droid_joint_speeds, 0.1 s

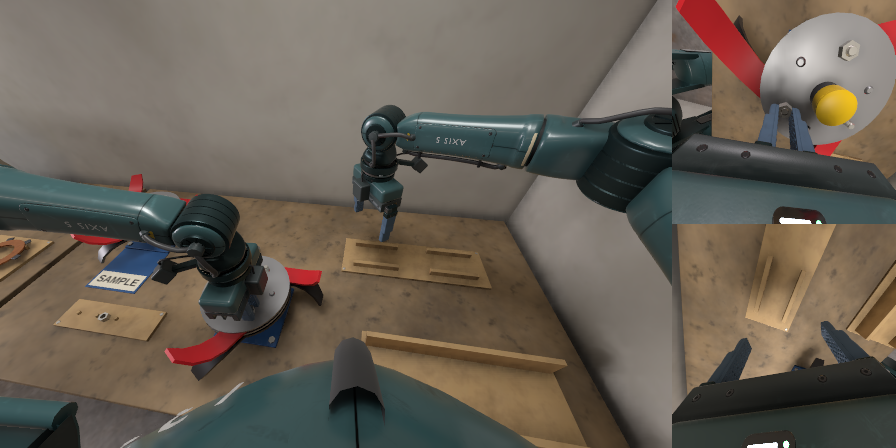R joints 98 18 -100 80 -81 83 -58, 511 -51 166, 0 1 -100, -87 -49 0, 98. L joints 102 51 -112 136 -94 76 -7, 308 173 121, 0 1 -100, 100 -1 0, 16. Torso joints 443. Base. Camera 112 5 525, 73 4 -68, 6 -100 0

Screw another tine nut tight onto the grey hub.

[0.00, 0.00, 0.00, 0.00, 0.00, 0.00, 0.00, 0.11, 0.09, -0.03, -0.10, 0.02, 0.00, -0.04, -2.02, 0.92, 0.001, 0.000, 0.000, 0.00]
